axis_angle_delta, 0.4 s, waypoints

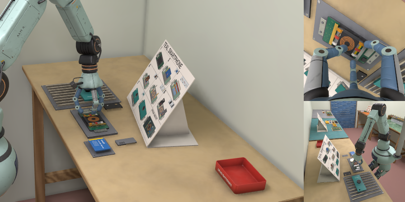R 371 149 43, 0 -20 -98, 1 98 -20, 53, tips 0 -28 144, 35 15 146, -34 15 146. Base. Camera -189 -1517 907, 40 82 -42, 91 -41 7

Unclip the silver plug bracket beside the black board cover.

position: 0.0 0.0 1.2; gripper: 3.8; thumb: 0.0 0.0 0.0; index: -1.5 -0.3 -0.3; middle: 1.4 -0.3 -0.3
